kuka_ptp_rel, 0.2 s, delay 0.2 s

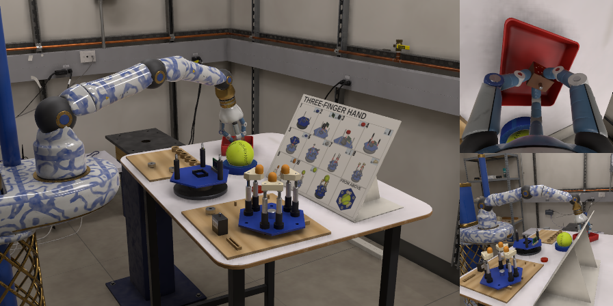R joints -16 70 9 37 -10 56 64, 744 224 47, 27 8 -96, 72 -68 14, 26, tips 0 -18 144, 19 11 146, -20 11 145. Torso joints 562. Base. Camera -172 -1566 650, 42 85 -31, 89 -45 -1

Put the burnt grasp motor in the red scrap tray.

PTP_REL {A1 0.00, A2 -0.05, A3 0.00, A4 0.09, A5 0.00, A6 -0.04, A7 0.01}
GRIP(30.8)
SET_thumb({thumb_x 0.0, thumb_y -1.3, thumb_z 0.0})
SET_index({index_x 0.6, index_y 1.3, index_z 0.5})
SET_middle({middle_x -1.7, middle_y 1.2, middle_z -0.4})
